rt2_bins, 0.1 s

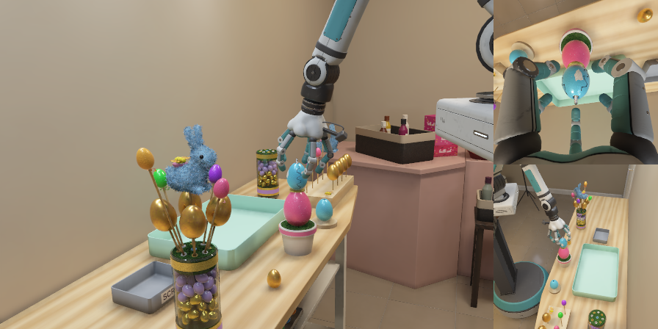R 454 -277 249, 22 -16 -96, 98 3 22, 89, tips 0 -52 147, 50 -16 147, 31 43 147, -31 43 146, -50 -16 146. Base. Camera 462 848 507, 12 -97 -22, -99 -11 -4

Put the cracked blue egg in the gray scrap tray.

0 129 127 124 128 128 128 125 128 129 128 127 128 128 127 127 128 129 127 128 129 129 128 128 128 128
